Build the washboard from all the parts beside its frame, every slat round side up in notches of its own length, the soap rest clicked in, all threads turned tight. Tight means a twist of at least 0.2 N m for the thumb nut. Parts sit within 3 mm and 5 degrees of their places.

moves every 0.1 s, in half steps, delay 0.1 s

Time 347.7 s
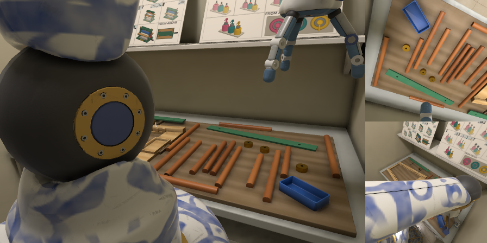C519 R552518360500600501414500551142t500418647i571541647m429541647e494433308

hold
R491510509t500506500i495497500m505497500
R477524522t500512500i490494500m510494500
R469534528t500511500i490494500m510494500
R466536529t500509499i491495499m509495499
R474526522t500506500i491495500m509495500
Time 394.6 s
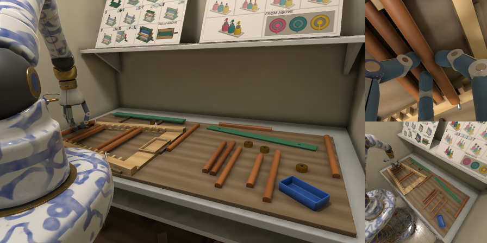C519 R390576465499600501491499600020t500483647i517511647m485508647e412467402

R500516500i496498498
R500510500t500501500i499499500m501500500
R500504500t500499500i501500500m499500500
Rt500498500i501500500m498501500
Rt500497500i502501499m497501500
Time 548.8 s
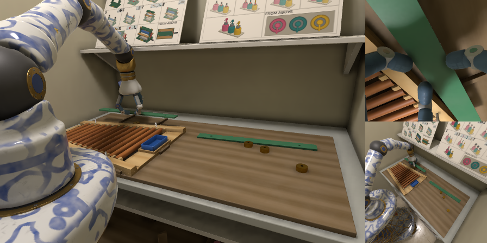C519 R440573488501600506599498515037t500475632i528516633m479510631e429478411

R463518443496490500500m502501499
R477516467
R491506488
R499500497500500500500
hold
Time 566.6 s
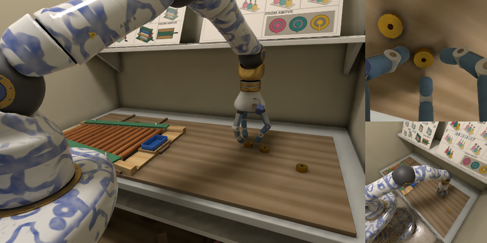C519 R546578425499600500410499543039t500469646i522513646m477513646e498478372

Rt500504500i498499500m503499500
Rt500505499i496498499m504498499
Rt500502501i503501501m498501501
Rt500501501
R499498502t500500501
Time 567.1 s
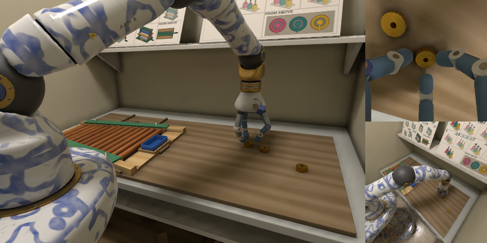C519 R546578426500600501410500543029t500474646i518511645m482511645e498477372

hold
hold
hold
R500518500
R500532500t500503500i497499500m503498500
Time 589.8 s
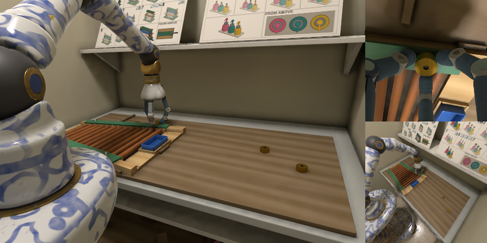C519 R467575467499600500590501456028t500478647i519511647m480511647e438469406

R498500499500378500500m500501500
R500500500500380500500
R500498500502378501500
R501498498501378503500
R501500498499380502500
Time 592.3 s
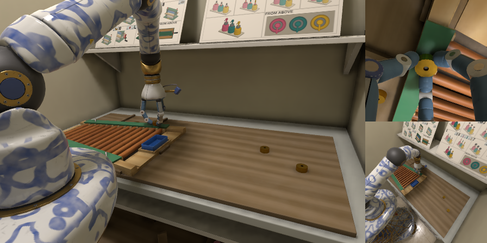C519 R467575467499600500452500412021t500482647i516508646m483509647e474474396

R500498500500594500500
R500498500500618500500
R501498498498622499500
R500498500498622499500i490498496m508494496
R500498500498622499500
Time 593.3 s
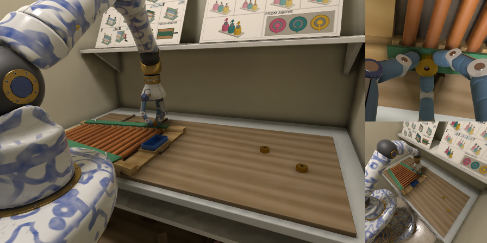C519 R467575467499600500432499574021t500483646i517508646m484511647e459468400

R502498501500622500500i489499496m508493496
R502498501498622499500
R502498501498622499500
R502500501499622497500
R503498499499622497500
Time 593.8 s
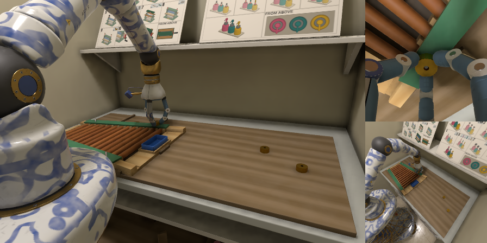C519 R467575467499600500547500588021t500482646i516508647m483510647e448468403

R503498499500622500500
R503500499500622500500
R501500498498622499500
R501500498498622499500
R501498498498622499500
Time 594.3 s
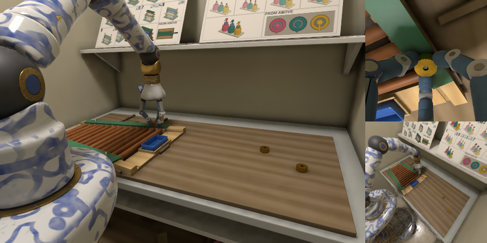C519 R467576468499600500600501496021t500482646i516508646m483509647e440469405

R502498496498622499500
R502500496498622499500
R501500498501622498500t500505498i493499497m507496497
R499500497499622497500t500502499i498500499m502499499
R499500497498614499500t500499500i501500500m500501500
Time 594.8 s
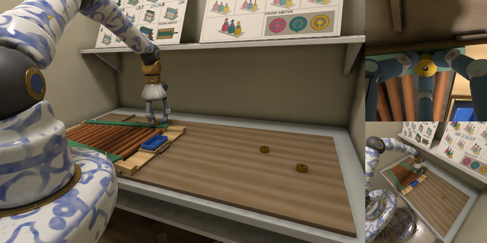C519 R467576468499600500550501414021t500482646i515508646m483509647e433471407

R501500498500572500500t500499500i501501500m499501500
R501500498500528500500t500498500i501502500m498500500
Rt500497500i501502500m497500500
hold
R498500499500490500500i502501500
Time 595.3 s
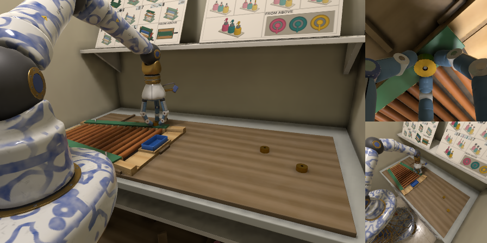C519 R467576467499600500497500400027t500479647i518510647m480510647e429473408

R498498499500452500500m500501500
R500498500500410500500i501501500
R502498501502388501500
R499500502502382501500
R498500499500382500500
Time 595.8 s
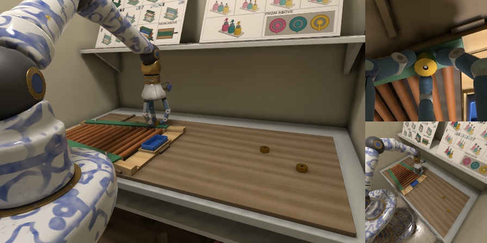C519 R467576467499600500559501419029t500478647i519511647m480511647e435471407

R500498500500384500500
R500498500499384502500
R500500500499384502500
R500500500501384503500
R500498500502384501500
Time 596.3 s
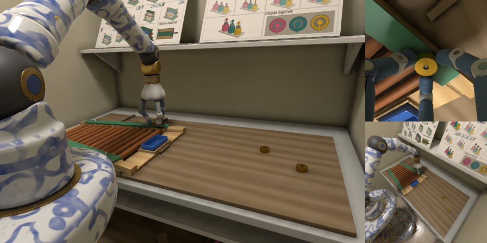C519 R467576467499600500599501513029t500478647i519511647m480511647e443468405

R501498498502384501500
R501500498500384500500e524498493
R500500500499386502500
R500500500499384502500
R501500498502384501500
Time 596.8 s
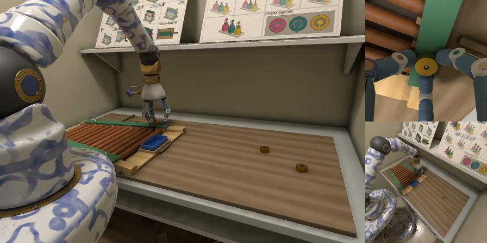C519 R467575467499600500536500593029t500478647i519511647m480511647e451468402

R501500498502384501500
R500498500500384500500
R501500503500384500500
R502500501499384502500
R501500498499384502500
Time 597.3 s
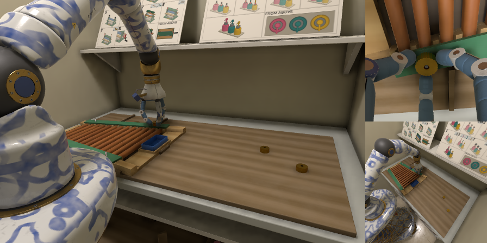C519 R467575467500600500444499583029t500478647i519511647m480511647e457468400

R500500500502384501500
R500500500502384501500t500503500i497499500m504498499
R500500500500384500500t500505500i495498500m506497499
R500500500500392500500t500505500
R500498500500432500500t500505500i500500499m501500500
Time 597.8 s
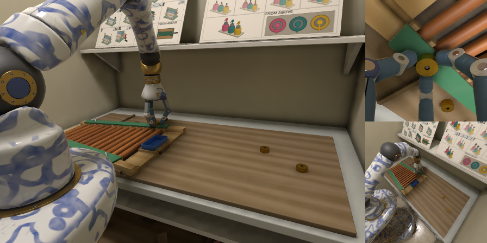C519 R467575467499600500402499481023t500481647i517511647m483510647e468471398

R500500500500474500500t500502499i497497498m504499499
Rt500505497i492494496m509497496
Rt500503497i493495497m508497496
R499500497500508500500m507498497
R499498497500548500500
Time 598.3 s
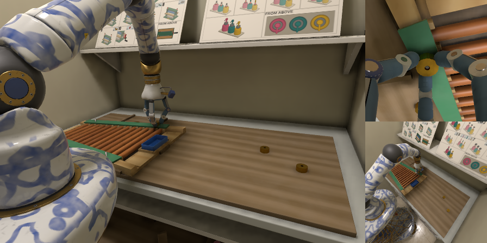C519 R467575468500600500408500462021t500482646i517510646m483508646e468472398

R500498500500590500500t500504499
R500498500500612500500t500505498i493497497m508498497
R500498500500616500500t500506498i492497497m508497496
R498500499498616499500i490497496m508496496
R498500499498616499500
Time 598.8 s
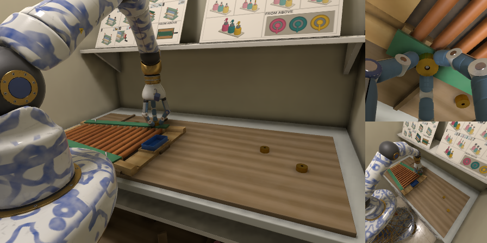C519 R467576467499600500411499545021t500482646i517508646m484510646e461469400

R498498499500616500500i490498496
R500498500501616498500
R500500500498616499500
R499500502498616499500
R499500502500616500500
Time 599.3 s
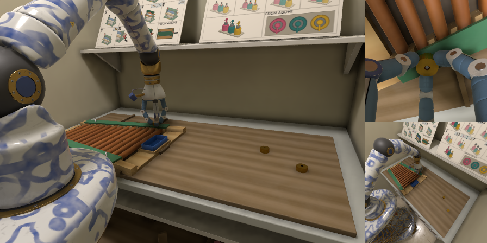C519 R467576467499600500486500599021t500482646i517509646m484509646e454468401

R499500502501616498500
R500500500499616497500
R502500501498616499500
R502500501500616500500
R502500501501616498500i490499497m508495497
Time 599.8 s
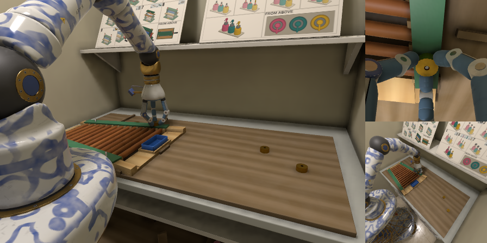C519 R467576467499600500580501561021t500482646i517508646m484509646e445468404

R502500501499616497500
R502500501498608499500
R500500500500570500500i490501497m508493496
R501500498i491503497m506492496
Ri490504497m506489496
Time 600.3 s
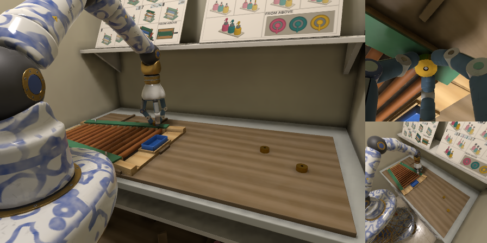C519 R467576468499600500596501471021t500482646i517506646m485513647e438470406

hold
R501500498500504500500t500507497i487503496m508486494
R498500499500526500500t500512495i484496493m512485491
R498500499498548499500t500513494i487493493m512485491
R498500499498560499500i488492493m512485491
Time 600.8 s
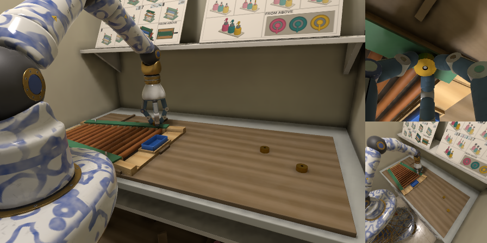C519 R467576468499600500593501464020t500481646i512512646m485511646e438470406

R498500499500558500500t500513494m512484491
R497500501500536500500
R499500502500514500500i486493493m509482491
hold
hold
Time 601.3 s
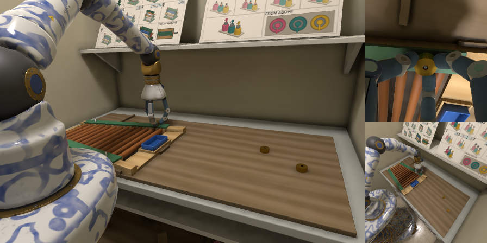C519 R467576467499600500574501432019t500481646i514510646m487512646e435471407

R499500502500534500500t500518491i482490489m514479487
R499500502500562500500i481489488m515478486
R499502502500548500500
Rm512476486
Rt500519490i477493488m510474487
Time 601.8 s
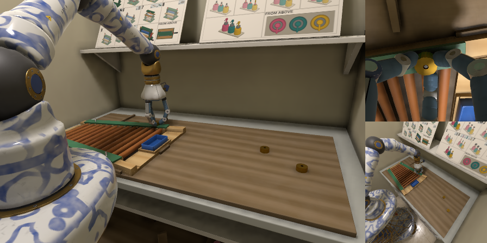C519 R466576467498600500551501414019t500481646i517508646m490513645e433472407

hold
R501500503498506499500t501522488i474492485m512472484
R501502503498530499500t501525486i470490482m516470480
R501502503498550499500t501526485i469490481m516468479
R502502501500540500500t501526485
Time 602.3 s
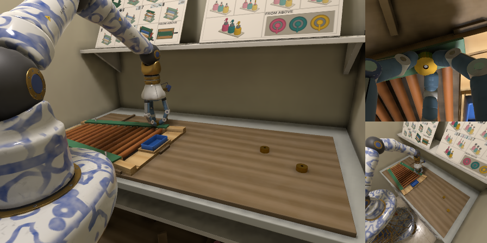C519 R467576468499600500535500406018t500481646i515506645m490514645e432473408

R500502500500518500500t501526485i472493483m516466478
Rt501525485i473495484m516464477
hold
Rt501520490i482493490m514471484
Rt500507497i493499497m506491496
R497500501t500499500i500501500m500501500
Rt500499500i501501500m499501500
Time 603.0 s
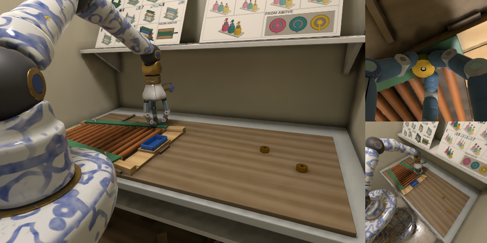C519 R467576467499600500528501404019t500481646i515504645m490515645e431473408

Rt500498500i501501500m498500500
Rt500498500i501502500m497499500
Rt500494500i505505500m492500500
Rt500493500i506507500m491501500
Rt500493501i506507501m490498501
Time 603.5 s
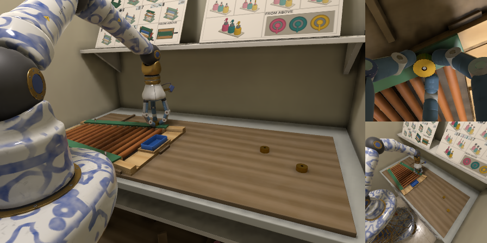C519 R467576468499600500527500404030t500475646i520509645m484516645e431473408

R500500500t500499500i505506501m494497501
Ri504505501
Rt500502500
Ri503504501
hold
hold
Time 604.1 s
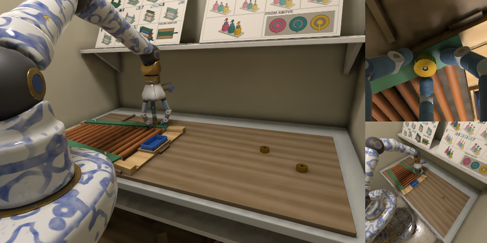C519 R467576468499600500528500404037t500474646i523514646m477513646e431473408

R516466488500488500500i501502502
R536432472500472500500i501501502
R566428445500450500500i499498500
R590444426500430500500i498497499
R605460416500418500500
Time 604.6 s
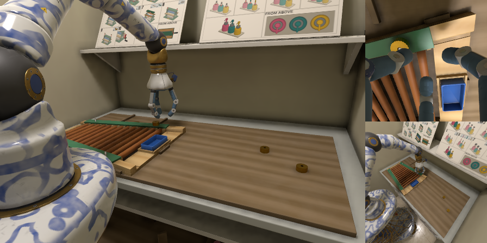C519 R480563458499600501558501419037t500474646i524514647m477513646e438461400

R610474412499414502500
R612484411497412501500
R612490411498410499500
R610494412500410500500
R611498410500412500500
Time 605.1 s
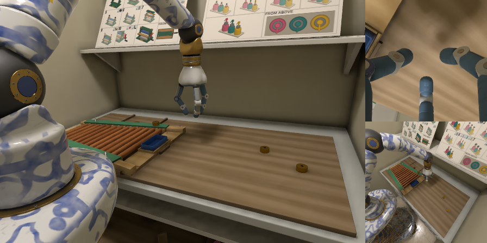C519 R509559434499600500599501486036t500474646i523513647m477513646e458455388

R612504411500412500500
R613508409500410500500
R612512408500410500500
R611516410500412500500
R610522412500412500500
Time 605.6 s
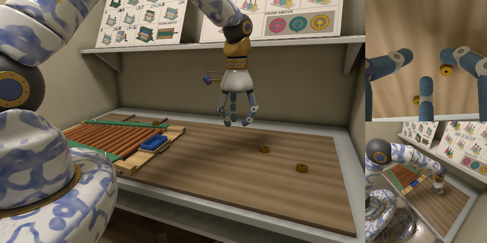C519 R539561411500600500578500562036t500474646i523513647m477513646e479458375

R610528412500412500500
R610536412501414498500
R601546419501420498500
R582560433501434498500
R558566452501452498500
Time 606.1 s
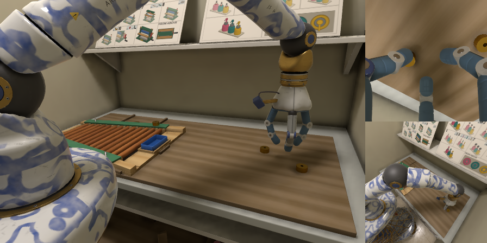C519 R567572389499600501517500599036t500474646i523513647m477513646e500473362

R529544477501474498500
R510518494
hold
hold
hold
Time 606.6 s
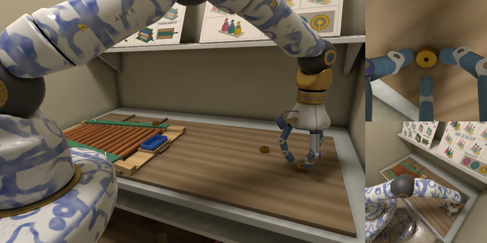C519 R571578386500600501506499600036t500474646i523513647m477513646e504478360

hold
R500518500
R500532500t500502500i498499500m502499500
R500526500t500505500i496498500m503498500
Ri496498500m504498500
Rt500505500i496497500m504498500
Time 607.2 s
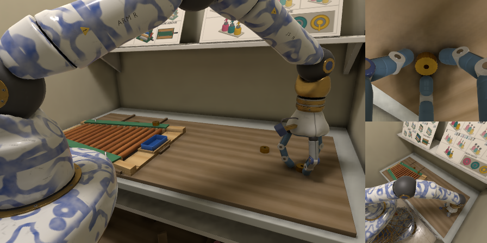C519 R571582386500600501506499600033t500476646i522513647m479513646e505480361

Rt500505500i496497500m504498500
Rt500505500i496497500m504497500
Rt500505500i496498500m504497500
Rt500502499i497499499m502498499
Rt500505497i493496496m506496496
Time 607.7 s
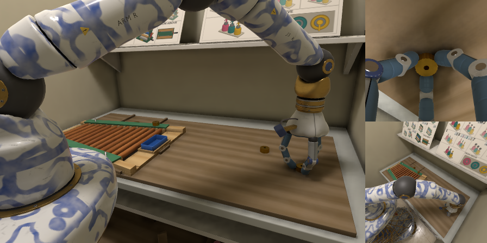C519 R571582386500600501506499600023t500482647i517510647m483510647e504480361

Rt500506496i491494495m508495495
Ri492495496
hold
Rm507496497
Rt500506498
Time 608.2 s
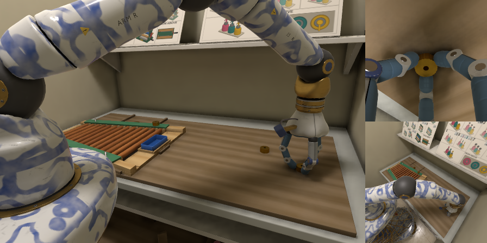C519 R571583386500600501506499600021t500482646i516509646m483510646e504480361

hold
R498494499498498499500
R490474501498494499500
R475456504500484500500
R442456510500466500500
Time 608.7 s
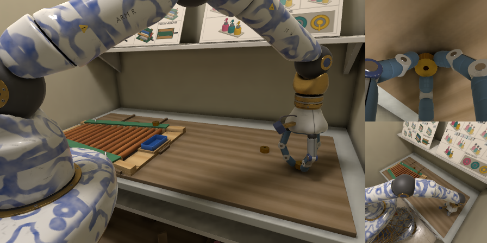C519 R569579387501600500502500600021t500482646i516509646m483510646e503478361

R414468512500448500500
R398478515499438502500
R394484515499436502500
R393488517499436502500e450444496
R393490517501436503500e453450495
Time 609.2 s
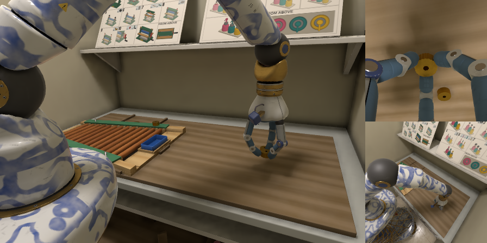C519 R545573390501600500454500589021t500482646i516509646m483510646e492460358

R393492517501434503500
R394494515499434502500
R393494517499436502500i493495496
R395494518499438502500
R393494517499436502500
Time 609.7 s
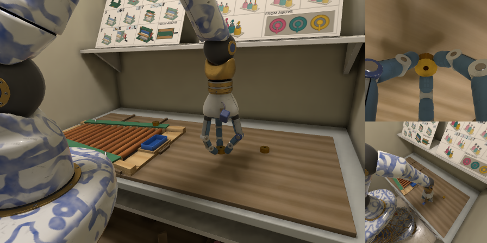C519 R517571394501600500412501548021t500482646i516509646m483510646e479448357

R393496517499436502500
R395496518501436503500
R396496516501436503500
R394498515499436502500
R393498517499436502500
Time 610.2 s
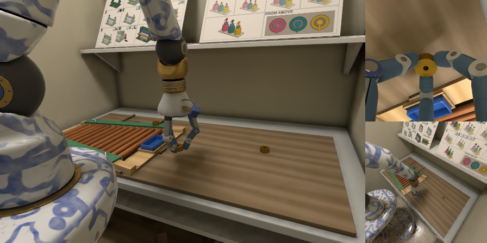C519 R486570398501600500401501484021t500482646i516509646m483510646e466441356

R393498517499436502500
R396498516501438503500
R396500516501438503500
R395500518499436502500
R393500517499436502500
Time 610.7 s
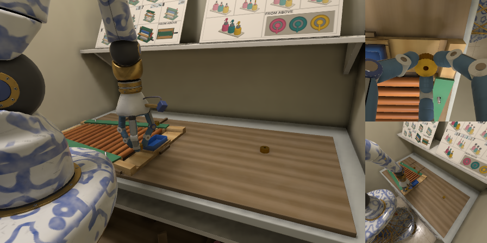C519 R458570402501600500427501432021t500482646i516509646m483510646e457438359

R393500517501436503500
R401502514501440503500i494495497
R414504512501448503500
R448504508499470502500
hold
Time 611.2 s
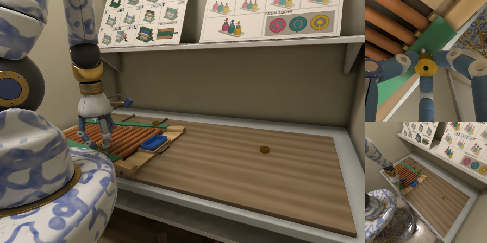C519 R434571405501600500467500406021t500482646i517509646m484510646e451439366

R499500502
hold
hold
hold
R515500501502500501500
R525500504
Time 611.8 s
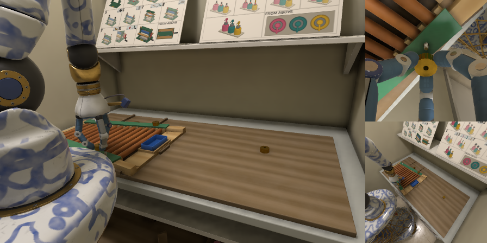C519 R434571405500600500467500406021t500482646i517509646m484510646e452439366

R520504504
R508506502
R500510500
R500512500
R500514500
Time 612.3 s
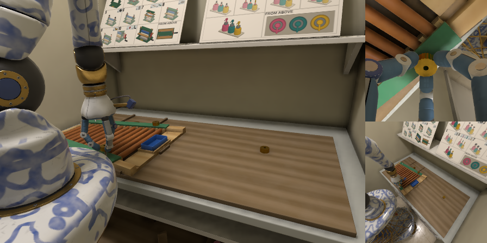C519 R438572406500600500467500406021t500482646i517509646m484510646e454440367

R500514500
R500510500
R500504500
hold
hold
